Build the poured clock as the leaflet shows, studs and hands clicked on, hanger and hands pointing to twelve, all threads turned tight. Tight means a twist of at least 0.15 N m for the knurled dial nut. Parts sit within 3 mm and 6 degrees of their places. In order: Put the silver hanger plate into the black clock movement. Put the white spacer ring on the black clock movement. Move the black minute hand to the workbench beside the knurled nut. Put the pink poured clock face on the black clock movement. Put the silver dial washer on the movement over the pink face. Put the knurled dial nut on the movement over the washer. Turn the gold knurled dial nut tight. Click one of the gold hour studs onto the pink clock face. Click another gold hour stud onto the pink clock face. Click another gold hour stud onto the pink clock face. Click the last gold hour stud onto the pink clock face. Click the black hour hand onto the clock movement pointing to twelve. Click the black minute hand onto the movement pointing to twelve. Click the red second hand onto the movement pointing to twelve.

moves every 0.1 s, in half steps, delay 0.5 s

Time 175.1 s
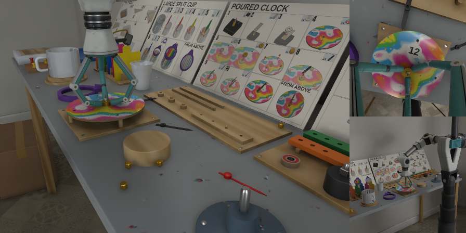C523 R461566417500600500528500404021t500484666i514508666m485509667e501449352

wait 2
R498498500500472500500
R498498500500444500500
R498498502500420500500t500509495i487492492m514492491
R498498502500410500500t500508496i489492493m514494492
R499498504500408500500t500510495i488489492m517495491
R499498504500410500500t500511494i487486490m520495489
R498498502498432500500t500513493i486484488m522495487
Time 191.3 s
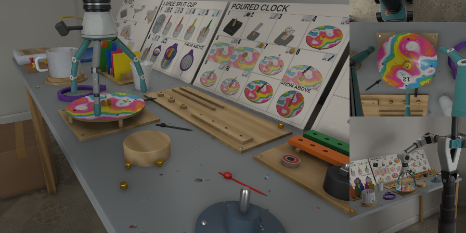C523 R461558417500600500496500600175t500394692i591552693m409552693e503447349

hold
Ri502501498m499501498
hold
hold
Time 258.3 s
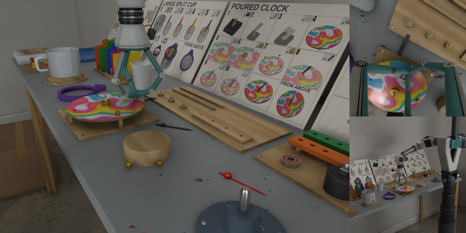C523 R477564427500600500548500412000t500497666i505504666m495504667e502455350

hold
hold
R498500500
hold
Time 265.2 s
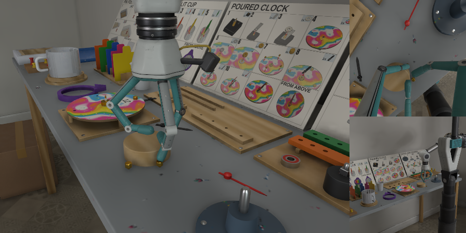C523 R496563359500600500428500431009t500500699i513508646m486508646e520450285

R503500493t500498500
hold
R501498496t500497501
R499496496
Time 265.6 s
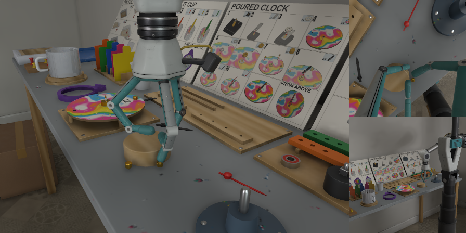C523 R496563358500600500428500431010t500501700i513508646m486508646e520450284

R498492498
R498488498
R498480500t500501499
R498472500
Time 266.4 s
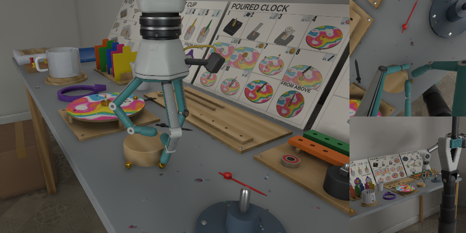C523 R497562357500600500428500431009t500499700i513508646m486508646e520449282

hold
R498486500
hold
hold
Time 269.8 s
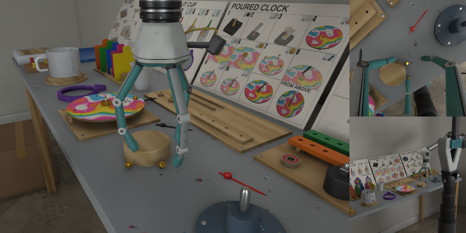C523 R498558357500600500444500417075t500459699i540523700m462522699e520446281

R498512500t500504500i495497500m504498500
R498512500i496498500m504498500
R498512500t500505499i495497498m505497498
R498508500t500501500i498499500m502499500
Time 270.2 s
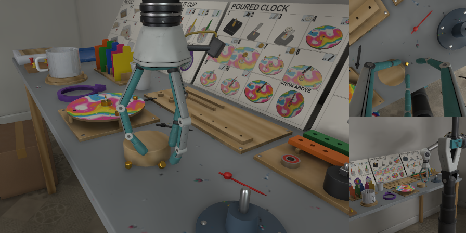C523 R498559357500600500451500413044t500475699i526515700m475515699e520447282

hold
hold
Rt500499500
hold
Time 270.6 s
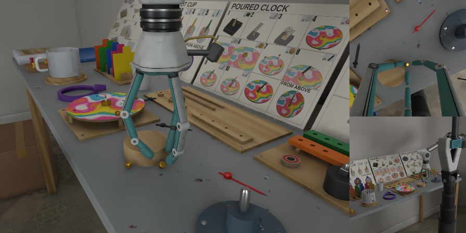C523 R498561357500600500452500412029t500481699i518511700m482511699e520448282

hold
R496506501500496498500
R496512501500494498500
R496516501500494500500
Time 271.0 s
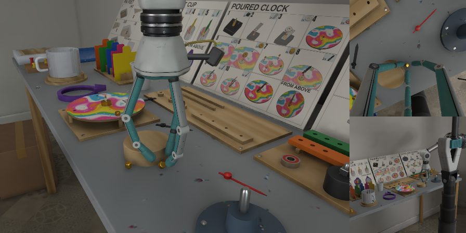C523 R498562357500600500452500412026t500481699i516510700m483510699e520448283

R498516500500496500500
R498514500
R498512500500498500500
R496508501
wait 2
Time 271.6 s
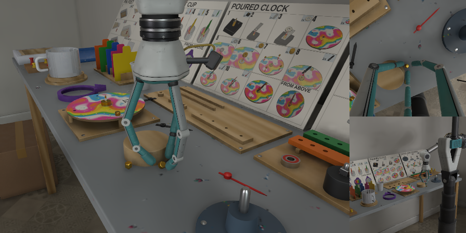C523 R498564357500600500454500411026t500481699i516510700m483510699e520450283

hold
R498498500
hold
Rt500502500i497498500m502499500
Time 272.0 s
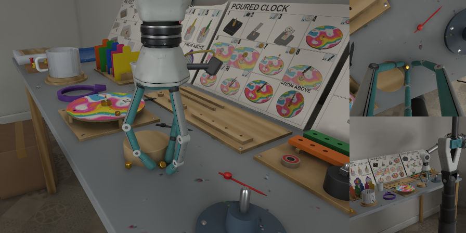C523 R498566357500600500455500411026t500481699i516510700m483510699e520451284

Rt500504500i496497500m504497500
Rt500504500i495497500
Rt500504500i495497500m504498500
Rt500504500i495498500m504498500
Rt500504500i495498500m504498500
Rt500499500i495497500m500499500
Rt500499500i496497500
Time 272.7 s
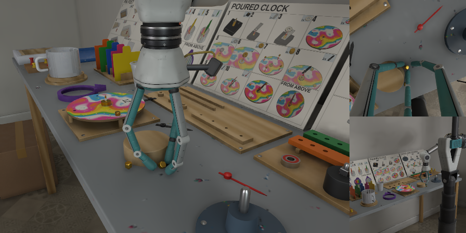C523 R498566357500600500455500411019t500484699i513507700m486508699e520451284

Rt500504499i497498498m504497498
Rt500509497i493496496m510494496
Rt500509497i492495496m512493496
Ri493496497
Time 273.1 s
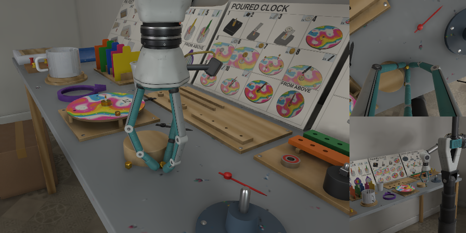C523 R498566357500600500455500411010t500488700i507505700m489507700e520451284

hold
Rm510492496
Ri493497497m510491495
Rt500508497m511491495
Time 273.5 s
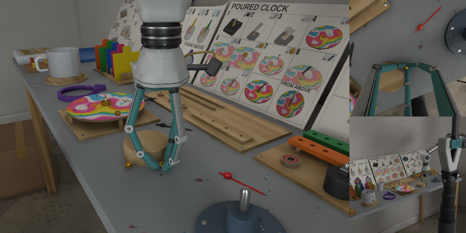C523 R498566357500600500455500411006t500489699i504502698m490507699e520451284

hold
R498494500t500509497i492496497m511490495
R496476501502494500500e500482486
R494450501504482499500m512490494
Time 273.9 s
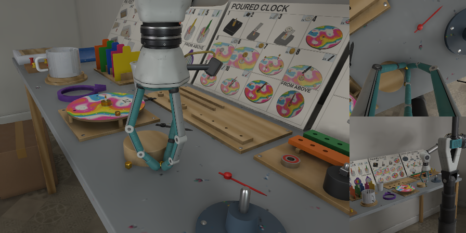C523 R498566357500600500455500411005t500489699i504502698m490507700e520451284

R485422509510456496500m512489494
R469406521517430495500t500509497m513489494
R443424546523404490500e498464490
R416452569526388486500t500510497i491496497m514488494e503476528
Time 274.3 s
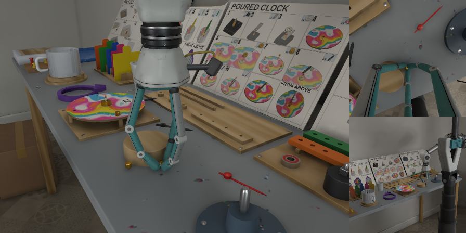C523 R498566357500600500455500411005t500489699i503502698m490506700e520450283

R401480585527378479500e507486564
R392492593526374475500m514488493
R391498591528374471500t500511496
R391498589529374465500e500494597
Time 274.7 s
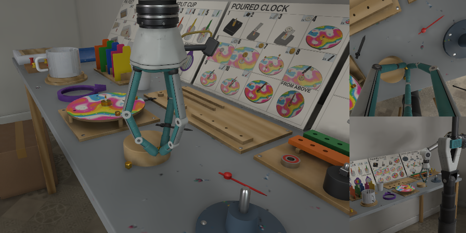C523 R495555359501600506477506403005t500489699i503502698m490506699e519444280

R391500589528376461500
R389500591527378455500
R386502594526380451500e477492642
R386502594526386447500e464492652
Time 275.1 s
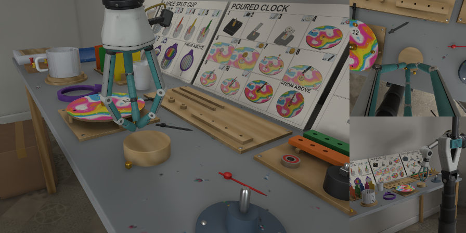C523 R482551373503598521540518410004t500489699i503502698m490506700e520442292

R389500591524396447500i492497497m513487493
R399502586520412452500
R418508570516436463500
R437516551512458476500
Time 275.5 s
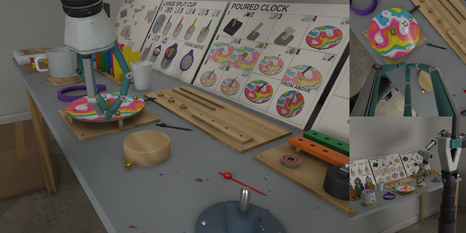C523 R466551388504593537589513457004t500489699i503502698m490506699e519441312

R462514529
R480508513503490493500
hold
hold
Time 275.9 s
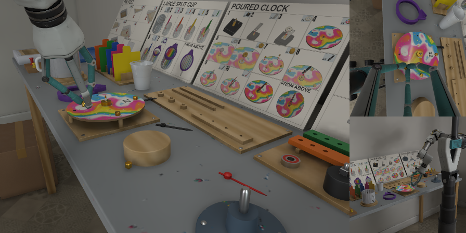C523 R452551401505587549600492505004t500489699i502502698m490506700e513440330

hold
hold
R498502502496502499500e492490512
R497504505485502494500
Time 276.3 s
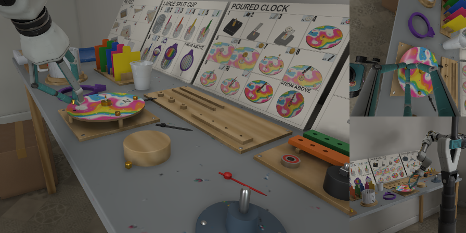C523 R444553408504584554595480523005t500489699i502502698m490506700e509443340

R497506509476502492500
R496506511468502491500i493498498
R496506511472502490500
R497508507481502495500
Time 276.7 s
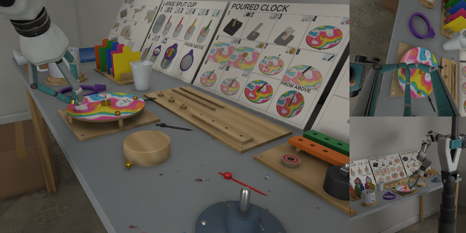C523 R444554408505584554595480523005t500489699i502502698m490506700e509443341

R496508503
R498510498
R498510498
R498510500
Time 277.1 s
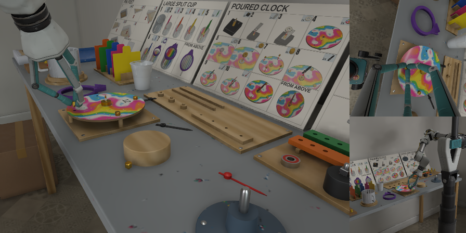C523 R444555409509590542595479524005t500489699i502502699m490506700e503437349

Ri494497497m514487492
R498504500
R498498500
hold
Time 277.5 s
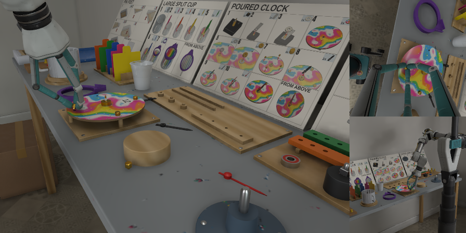C523 R444557408510592538595479525005t500489699i502502699m490506700e501437351

hold
hold
hold
hold
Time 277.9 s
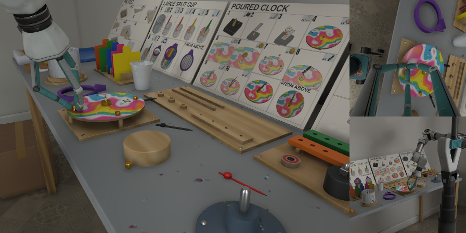C523 R444558409510592538595479525005t500489698i503502698m490506699e501438351

Rt500505498i497499499m507493497
Rt500499500i500500501m500500501
Ri501501500m499500500
Rt500499500i501501500m499501500
Rt500498500i502501499m498501499
Rt500498500i503502500m498501500
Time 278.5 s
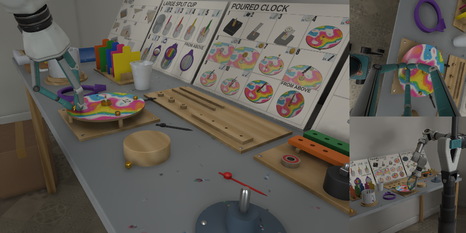C523 R444557408510592538595479525005t500489698i503502698m490506699e501438351

Rt500494500i509505500m495502500
Rt500492501i510505501
Rt500492501
Rt500493502m497501501
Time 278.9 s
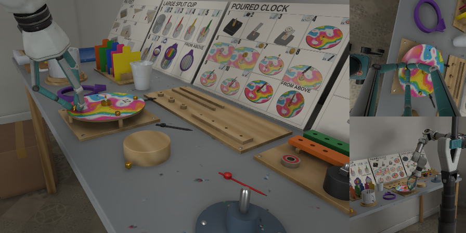C523 R444557408510592538595479525008t500487699i504503699m489507699e501438351

Rt500497501m499500500
Rt500501500i496498499m504498499
Rt500506498i491495497m509495497
Rt500508498i489494496m511494496
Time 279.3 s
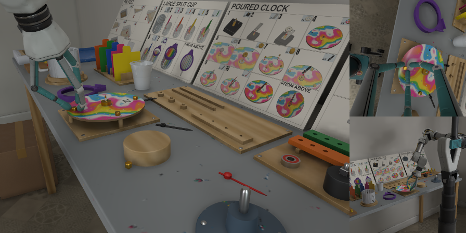C523 R444557409510592538595479525022t500482698i514508699m485509699e501438351

Rt500498502i505503502m496502502
Rm492504503
Rt500495502m491504503
R496498501498500498500t500495501m497501500
R498490498492500501500t500495501m498501501
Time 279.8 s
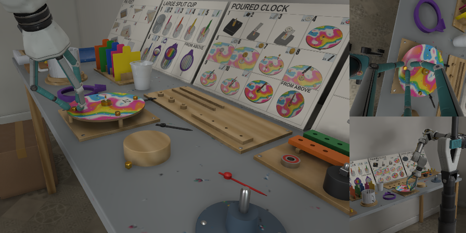C523 R444557408510592538595480525016t500483698i511506698m488507698e501438351

R498478498486500502500t500495501
R498472498477500506500m500499500
R498470502467500508500t500501500
R499480506461500510500t500502500
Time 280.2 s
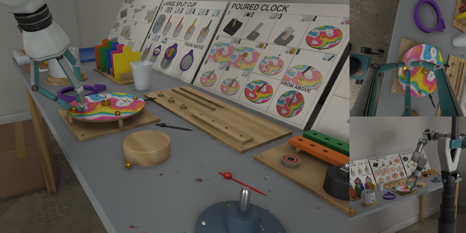C523 R444557409510592538595479525022t500484699i515509700m485509699e501438351

R499490508459500511500m501500500
R500502510459500511500t500501500
R499510508461500510500
R497510507471500509500
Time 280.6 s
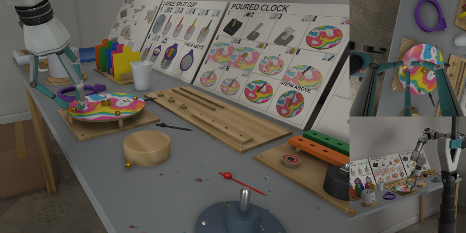C523 R444555408509595531595483526027t500479700i515509700m483509700e501433351

R497506505
hold
hold
hold
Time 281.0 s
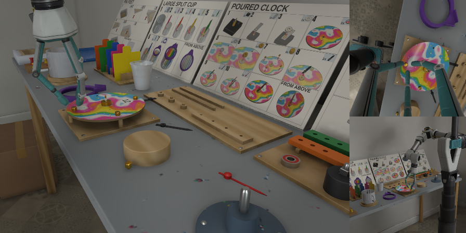C523 R444553407504599513596492528025t500481700i515509700m484509700e499433353

hold
Rt500506500i495497500m505497500
hold
Rt500507500i495497500m505497500
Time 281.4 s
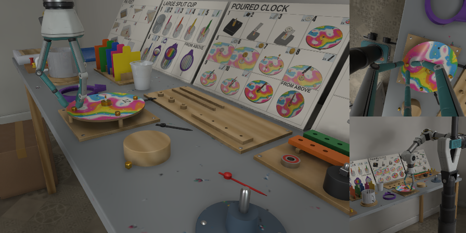C523 R444555407500600500596499529024t500481700i515509700m484509700e499437354

Rt500506500i495497500m505497500
R498502500t500506500i495497500m505497500
R498504500t500507500i495497500m505497500
R498508500i495497500m505497500
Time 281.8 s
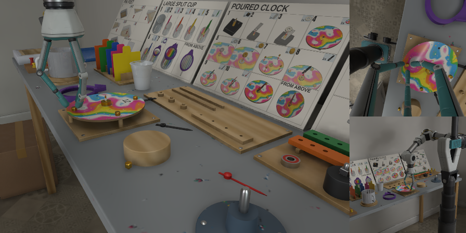C523 R444555407500600500596500529015t500486700i512507700m488507700e499437354

R498510500t500504498i496497498m504498498
R498512500t500508497i490494496m510494496
R498516500498500500500t500512496i487492494m513492494
R500518500t500509497i489493496m511493496
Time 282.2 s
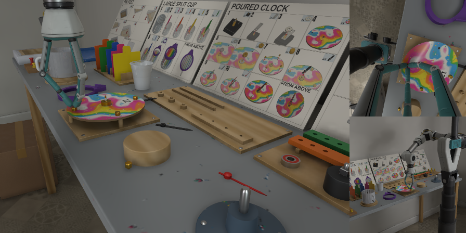C523 R444555407500600500596500529001t500494700i506504700m494504700e499438354

R500522500
R500522500t500509497
R498498502t500509497i489492495m512493495
R500498500t500510497i487492495m513492495
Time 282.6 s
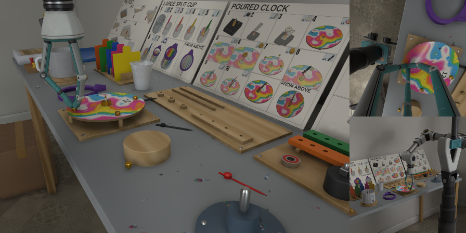C523 R444556407500600500596500529000t500495700i505503700m495504700e499438355

Rt500512497i486491494m514491494
Rt500513496i485490493m516490493
R498500500t500513495i484490492
Ri485490493
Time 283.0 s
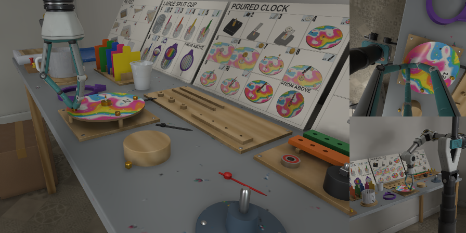C523 R444556407500600500596500529000t500496699i505504700m494504700e499439355

R500494500t500509496i489493495m511493495
R500470498502498500500t500504498i494496497m506496497
R503440493502492498500t500495500i503501499m498501499
R514408475504484497500t500490500i508504500m493504500
